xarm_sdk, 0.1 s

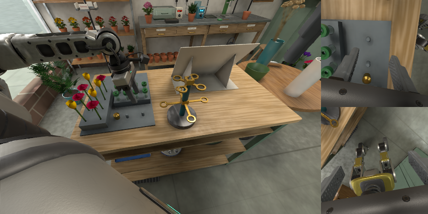R 327 -96 422, 0 0 -100, 0 -100 0, 110. L 364 307 162, 10 -18 -98, -88 -47 0, 52. Base. Head 30 48. Camera 108 39 484, 58 33 -74, 50 -87 0
right.set_servo_cartesian([327.1, -96.2, 422.4, -179.9, 0.0, -0.1])
right.set_gripper_position(850)
left.set_servo_cartesian([363.7, 307.4, 162.5, -179.8, -11.9, -62.1])
left.set_gripper_position(404)
base.move(0.0, 0.0, 0.0)
head.move(30.0, 48.0)

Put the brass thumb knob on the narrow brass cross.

right.set_servo_cartesian([327.3, -96.2, 422.4, -179.9, 0.0, 0.0])
left.set_servo_cartesian([340.1, 345.8, 131.5, -179.9, -7.1, -64.8])
base.move(-0.1, 0.0, 0.0)
